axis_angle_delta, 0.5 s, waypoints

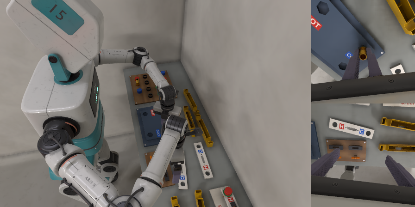R 426 -217 167, 0 0 -100, 0 -100 0, 128. L 442 60 43, 0 0 -100, 89 -46 0, 19. Base. Camera 325 -643 991, 6 68 -73, 99 -10 -2

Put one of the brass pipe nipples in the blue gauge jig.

right position: 0.0 0.0 0.0
left position: 0.0 0.1 -0.9; rotation: 0.02 -0.01 1.00 0.5; gripper: 0.0
